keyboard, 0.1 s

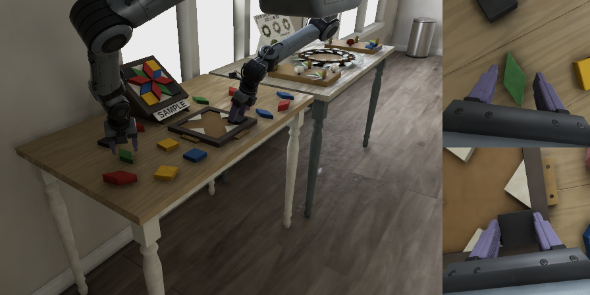R 47 561 1297, -31 92 24, 60 0 80, 56. L -340 563 1047, -11 91 41, 96 0 27, 60. Base. Camera 603, -1 48 88, 100 2 0

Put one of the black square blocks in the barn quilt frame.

R> x10 L> f2
